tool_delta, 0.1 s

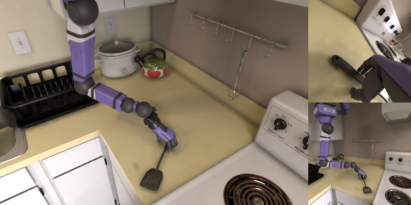R 53 835 740, -1 100 -2, 94 0 -34, 48, tips 15 15 122, 21 79 123, 4 78 122, -12 78 120, -28 80 107. Base. Camera 850, -1 61 79, 100 1 0

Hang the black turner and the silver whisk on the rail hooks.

R500500500500500500498t500501500i500499500m500500500r500500500l499500500
